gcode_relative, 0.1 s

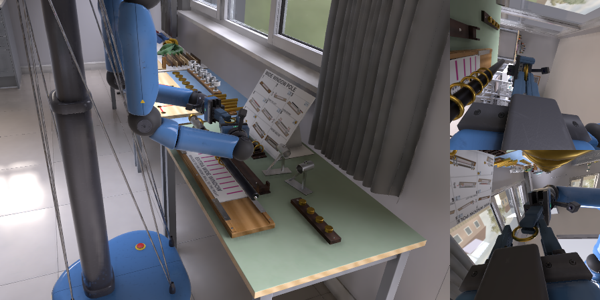R 411 -63 213, 22 98 0, -98 22 0, 52. L 408 -41 214, 20 -98 0, 0 0 100, 6. Base. Camera -132 -1263 781, 36 81 -46, 92 -38 4

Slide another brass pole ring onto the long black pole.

T1 G91 G1 X0.0 Y0.0 Z0.0 A0.0 B0.0 C0.0 S45.1
T2 G91 G1 X0.7 Y-0.2 Z-0.2 A0.0 B0.0 C0.3 S21.5
